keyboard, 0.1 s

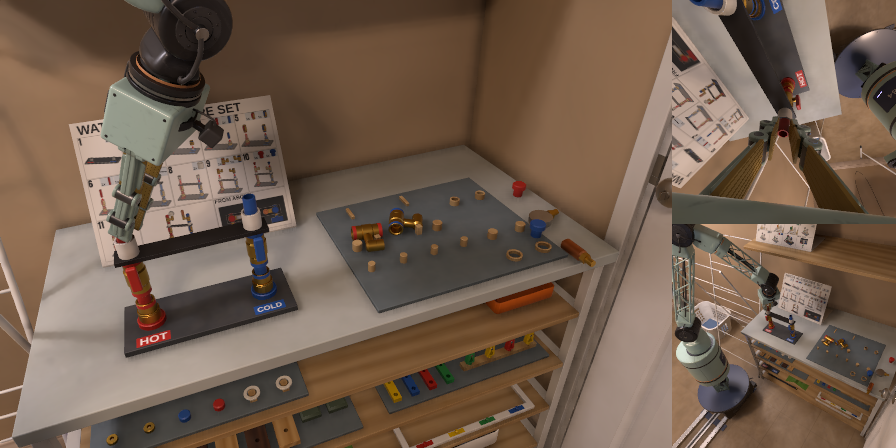R -335 393 622, -47 88 9, -17 0 -98, 21. Base. Camera 623, -2 55 83, 100 4 0

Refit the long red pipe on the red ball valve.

> f4 x21
